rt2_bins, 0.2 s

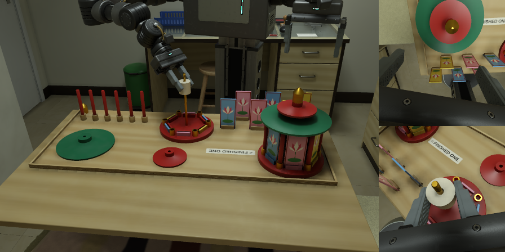R 549 14 170, 25 68 -69, 94 -35 0, 37. L 564 386 325, 0 0 -100, 0 -100 0, 110. Base. Camera 1472 455 595, -79 -37 -49, -40 91 -4

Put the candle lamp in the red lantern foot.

0 128 128 106 128 128 128 192 128 128 128 128 128 128 0 128 128 128
